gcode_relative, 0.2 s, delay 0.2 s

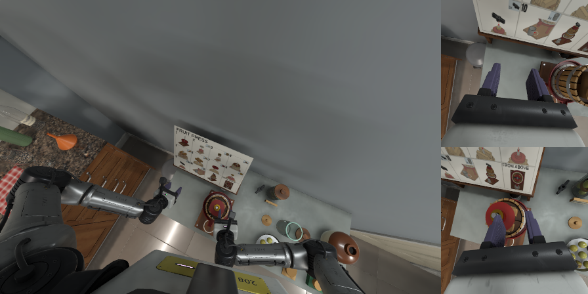R 176 -20 284, 68 9 -73, 14 -99 0, 39. L 242 259 241, 63 -13 -77, -21 -98 0, 50. Base. Head 11 69. Camera 215 11 1023, 36 7 -93, 19 -98 0

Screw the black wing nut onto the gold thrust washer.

T1 G91 G1 X3.2 Y-8.2 Z-3.1 A-0.1 B2.1 C-8.3 S39.1
